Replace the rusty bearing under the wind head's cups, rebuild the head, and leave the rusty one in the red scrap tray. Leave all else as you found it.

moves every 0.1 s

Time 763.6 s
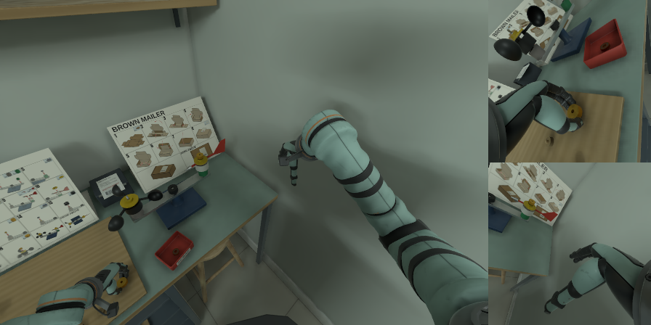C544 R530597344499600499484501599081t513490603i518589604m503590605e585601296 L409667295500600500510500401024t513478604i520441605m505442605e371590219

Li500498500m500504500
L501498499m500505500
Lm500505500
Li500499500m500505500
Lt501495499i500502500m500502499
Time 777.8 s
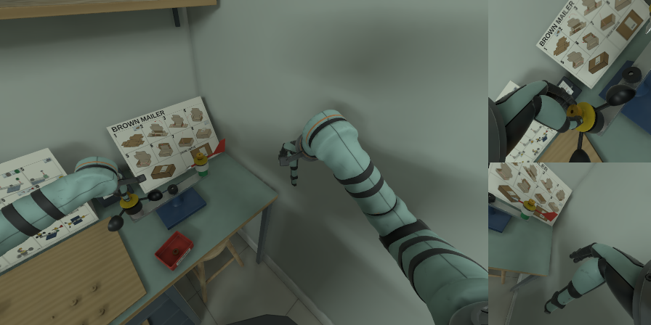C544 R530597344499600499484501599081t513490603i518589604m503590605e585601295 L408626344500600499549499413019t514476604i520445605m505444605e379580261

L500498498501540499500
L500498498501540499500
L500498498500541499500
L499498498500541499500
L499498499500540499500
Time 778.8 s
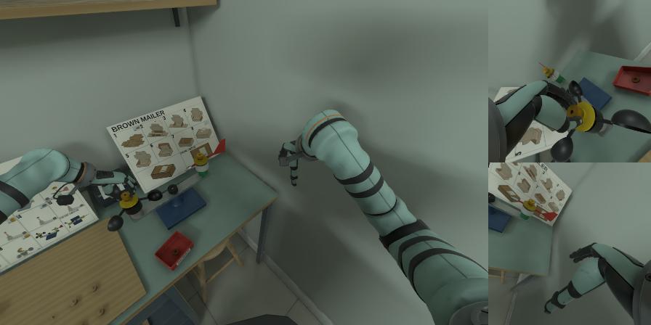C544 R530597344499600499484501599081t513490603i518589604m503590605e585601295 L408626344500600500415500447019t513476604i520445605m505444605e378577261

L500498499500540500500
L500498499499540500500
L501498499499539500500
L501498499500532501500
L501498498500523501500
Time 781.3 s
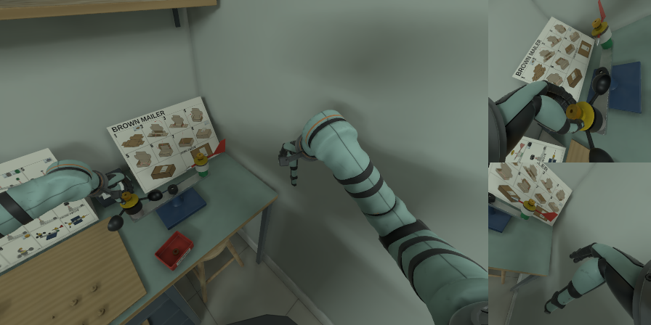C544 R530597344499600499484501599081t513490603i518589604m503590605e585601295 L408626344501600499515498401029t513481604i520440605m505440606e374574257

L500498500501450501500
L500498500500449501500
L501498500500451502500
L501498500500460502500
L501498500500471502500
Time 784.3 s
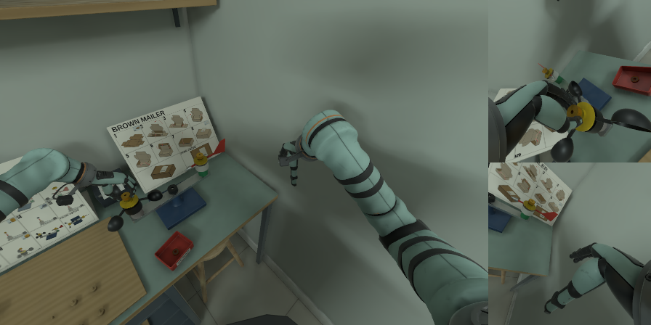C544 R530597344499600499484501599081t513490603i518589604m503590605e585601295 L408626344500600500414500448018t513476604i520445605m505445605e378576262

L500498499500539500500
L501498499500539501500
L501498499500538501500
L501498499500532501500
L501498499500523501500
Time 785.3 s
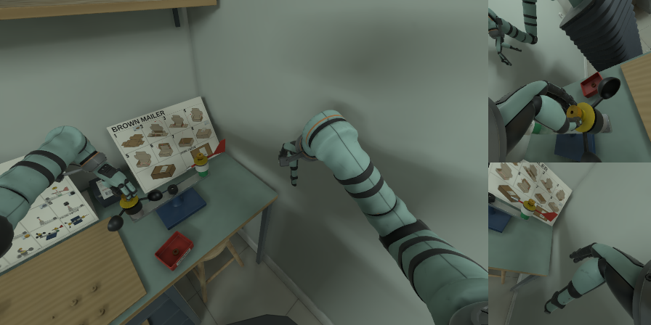C544 R530597344499600499484501599081t513490603i518589604m503590605e585601295 L408626344500600500403501526019t512477604i520446605m505445605e397573282

Lt500496499i500502499m500502499
L500498499500498501500t500501500i499499500m500499500
L500498499500491500500i499498500
L501499498501482500500t500501500i499498500m500498500
L501499498501468500500t500502500i500497500m500497500
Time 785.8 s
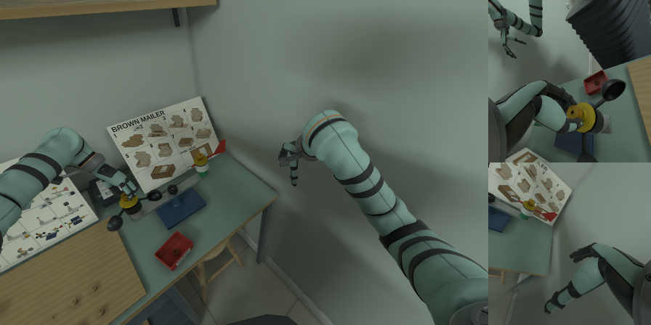C544 R530597344499600499484501599081t513490603i518589604m503590605e585601295 L408626344500600500401500512023t512479604i520444605m506443605e392574278

L500498498500456500500t500502500i500497500m500497500
L500498497500450500500t500502500e466502459
L501498498501450499500t500501500i500498500
L501498499502450499500m500499500
L501498499501450499500t501500500
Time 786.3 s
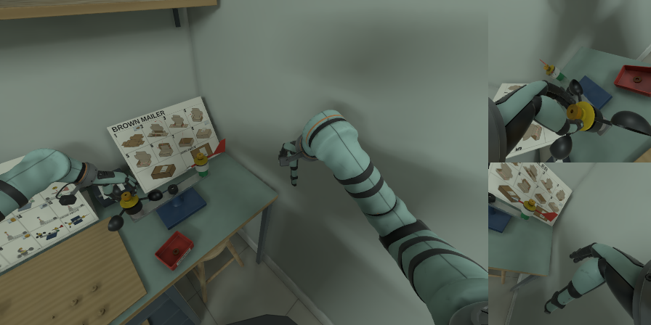C544 R530597344499600499484501599081t513490603i518589604m503590605e585601295 L408626344499600499429498430028t512481604i520440605m506440605e375574259

L502498499501450499500
L502498499501450500500
L502498500501450500500
L502498500501450500500t500501500
L501498500501450501500
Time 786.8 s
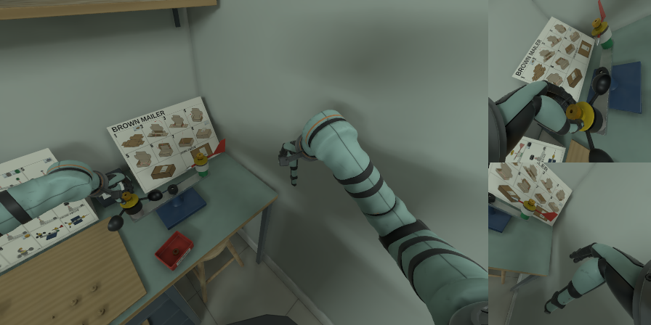C544 R530597344499600499484501599081t513490603i518589604m503590605e585601295 L408626344501600499515499401029t513481604i520440605m506440605e374572257

L501498500501450501500
L501498500500450501500
L500498500500452502500
L501498500500460502500
L501498500499471501500
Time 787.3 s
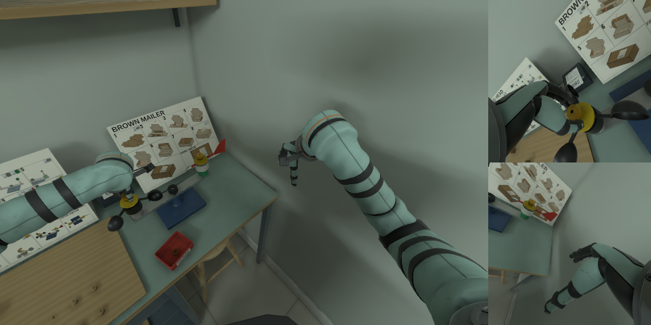C544 R530597344499600499484501599081t513490603i518589604m503590605e585601295 L408626344501600501586500448029t513482604i520440605m506440605e384577270

L500498499499485501500
hold
L500498498500499501500
hold
hold
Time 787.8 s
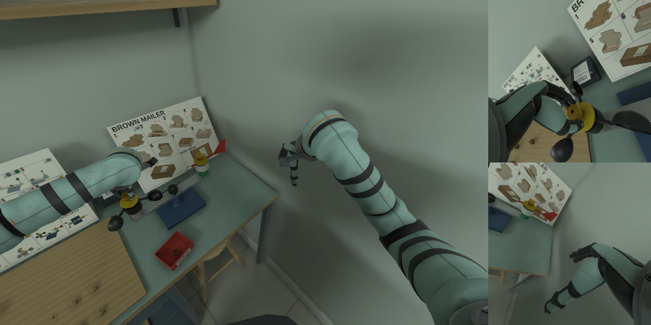C544 R530597344499600499484500599081t513490603i518589604m503590605e585601295 L408626344500600500592500461029t513482604i520440605m506440605e387577273

L500498500500501500500t500498500i500502500m500503500
Lt500496500i500504500m500505500
L500499499500502500500i500504500m500505500
L500499498500504500500t500497500i500504500m500505500
L500498498500508500500t500497500i500504500m500500499
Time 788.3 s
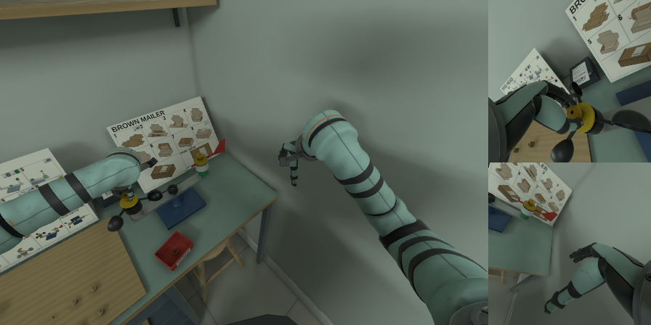C544 R530597344499600499484501599081t513490603i518589604m503590605e585601295 L408626344500600500590500457022t513479604i520444605m506444606e387577272

L500498498500514500500t500502500i500505500
L501499499500525499500t500498500i500501500m500503499
L501499498500535499500t500491498i499504499m500507499
L500498498500539500500t501485496i499507498m499509498
L500498498500540500500t501485496i499507497
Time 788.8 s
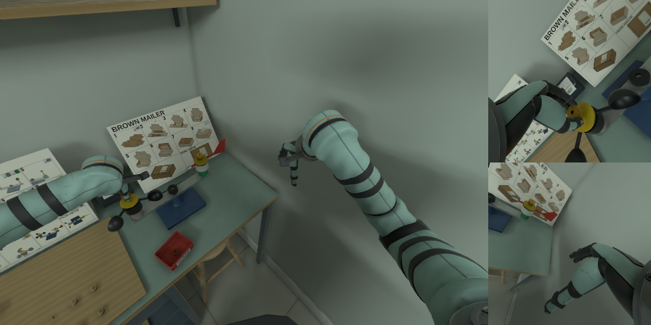C544 R530597344499600499484501599081t513490603i518589604m503590605e585601295 L408626344500600499559500419019t514477604i520446606m505445605e379576263

L500498498500540499500t500485496i499509497m500509497
L500498498501540499500e487489483
L500498498501540499500
L500498498500540499500
L500498498500539500500
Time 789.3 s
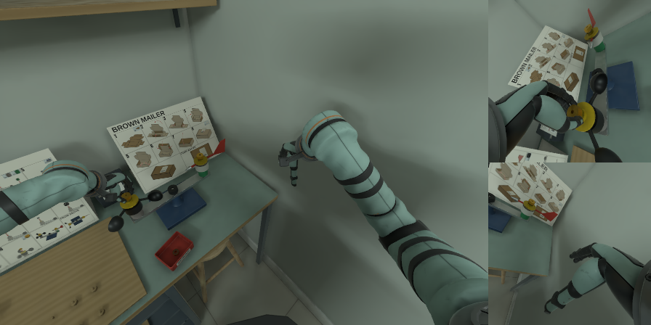C544 R530598344499600499484501599081t513490603i518589604m503590605e585601295 L408626344500600499494499400018t514477604i520446605m506445605e372571255

L500498498500539500500
L500498498500540499500
L500498498500540499500
L500498499500539499500
L500498499500540499500t499486496m499510496
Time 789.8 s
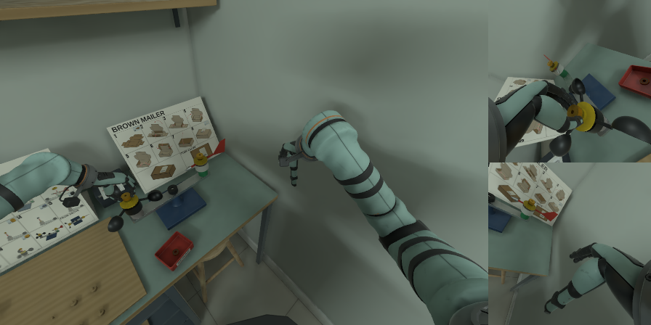C544 R530598344499600499484501599081t513490603i518589604m503590605e585601295 L408626344500600500423500436018t514476604i520446605m506445606e376573260

L500498498500540500500
L500498499500539500500
L500498499500539500500
L500498499500538501500
L501498498500531501500
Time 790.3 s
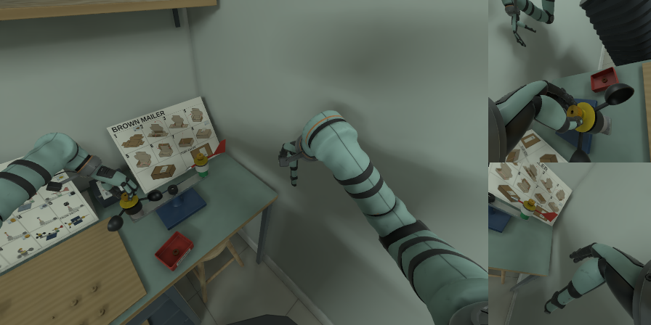C544 R530598344499600499484501599081t513490603i518589604m503590605e585601295 L408626344501600501400501505018t513477604i520446605m505446605e390574276

L501498498499522501500
L501498498499512501500
hold
hold
Lt499485495i499507498
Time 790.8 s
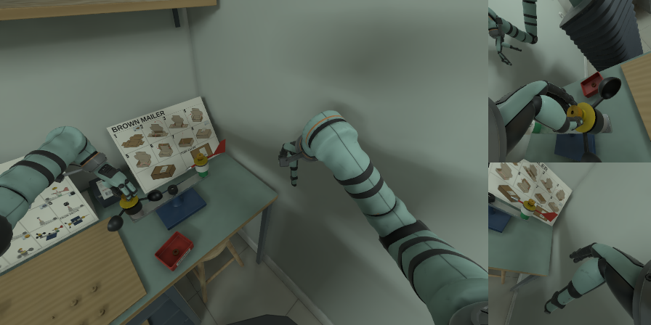C544 R530598344499600499484501599081t513490603i518589604m503590605e585601295 L408626344500600500403500526018t513477604i520447605m505446605e396573282

Lt499488497i499505499m500507497
Lt500496499i500502499m500502499
L500498498500498500500t500501500i500499500m500499500
L500498498500491500500t500501500i500499500m500499500
L501498498500482500500t500502500i500498500m500498500
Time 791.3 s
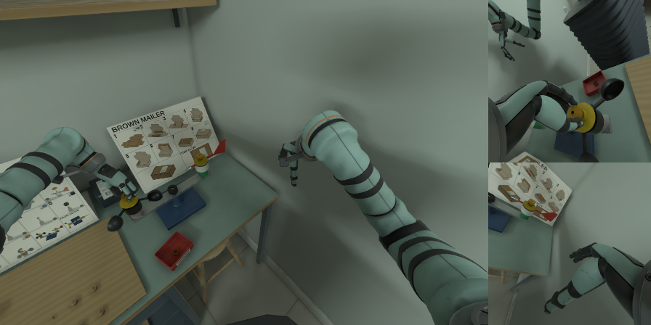C544 R530598344499600499484501599081t513490603i518589604m503590605e584601295 L408626344500600499401500516022t513479605i520445605m505444606e394573280

L500499498500468500500t500502500i500498500m500498500
L500498498501456500500t500503500i500496500m500497500
L500498498501451500500e465501459
L500498498501450500500t500501500m500497500
L501499499501450499500
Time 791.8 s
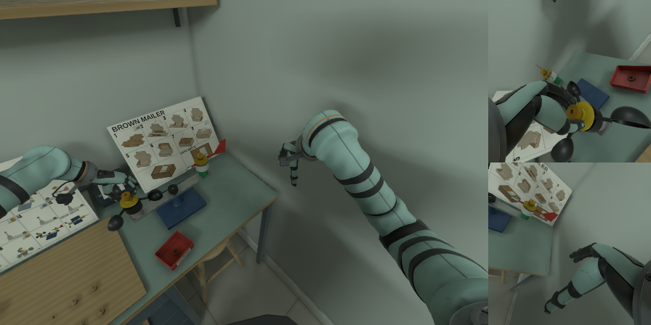C544 R530597344499600499484501599081t513490603i518589604m503590605e585601295 L408626344499600499422498437029t513482605i520441605m505440606e377574262

L502498499501450499500i500499500
L502498499501450499500
L502498499501450499500
L502498499501450500500m501500500
L501498500501450501500
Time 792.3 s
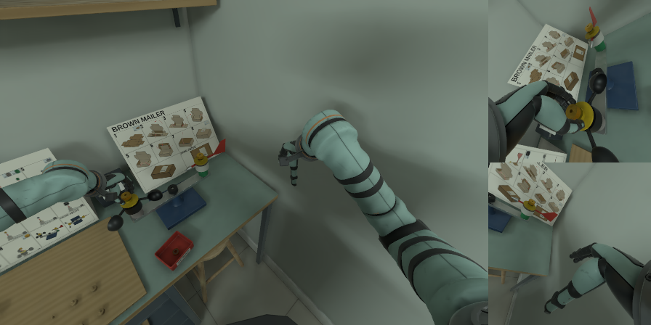C544 R530597344499600499484501599081t513490603i518589604m503590605e585601295 L408626344500600499505499400030t513482605i520440605m505440606e372569256

L501498501501450501500
L501498501500449501500
L501497500500449501500
L501498500500451501500
L500498500500461502500
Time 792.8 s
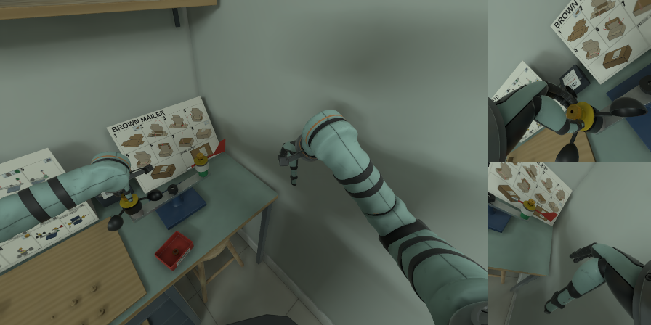C544 R530597344499600499484501599081t513490603i518589604m503590605e585601295 L408626344502600500583499444030t513482605i520440605m506440606e382574268

L500498499500472502500
L500498499500485502500
L500498499499495501500
hold
hold
Lt500497500i500503500m500504500
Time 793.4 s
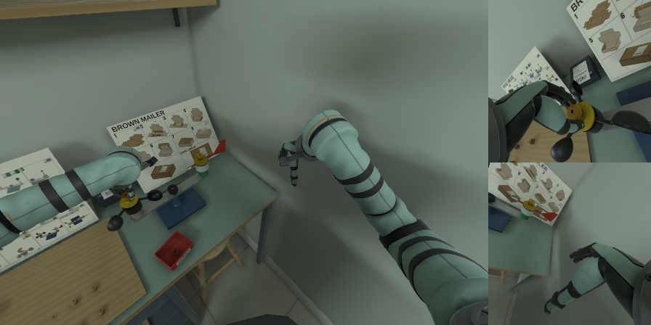C544 R530597344499600499484501599081t513490603i518589604m503590605e585601295 L408626344500600499592500461030t513482605i520440605m506440606e387574274

L500498499501501500500t500495500i500505500m500506500
L500498499501502500500t500495500i500505500m500506500
L500499498500503500500t500495500i500505500m500501499
L500499498500508501500t499500500i500506500
L501498499500515500500t500497499i499502499m500504499
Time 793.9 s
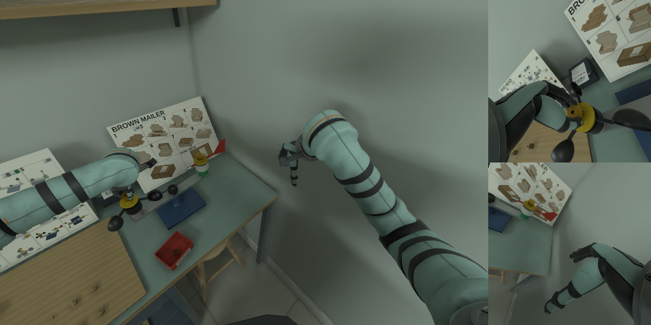C544 R530597344499600499484501599081t513490603i518589604m503590605e585601295 L408626344500600500589500454021t513478605i521445606m506443605e385575272

L500498499500526500500t500491497i499504498m499507498
L500499498500535500500t501484495i498507497m499509497
L500499497500539500500t500483495
L500498497500540499500m500508497
L500498498500540499500t499485496i499507498
